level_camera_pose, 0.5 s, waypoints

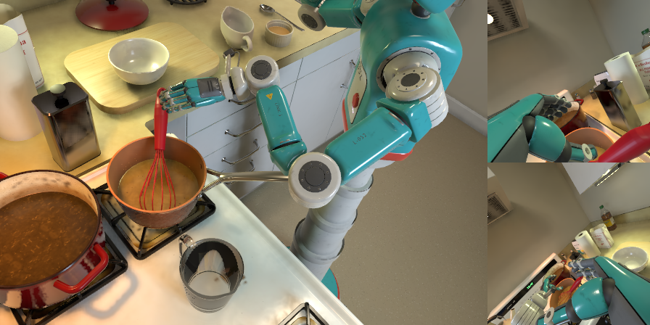R 101 358 764, -19 5 -98, -96 18 19, 63, tips 10 -8 81, 14 69 82, 3 70 83, -8 70 80, -19 69 68. L -63 509 573, -61 76 19, 74 47 49, 52, tips 10 0 82, 14 -62 83, 3 -62 83, -8 -63 80, -19 -63 70. Camera 752, 9 76 65, 99 -12 0
R525590441481505402404518519063t500500500i500500500m500500500r500500500l500500500 L484627393439576519574547549052t500500500i500500500m500500500r500500500l500500500

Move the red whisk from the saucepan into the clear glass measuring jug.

L480639399454588511586541530053t500501500
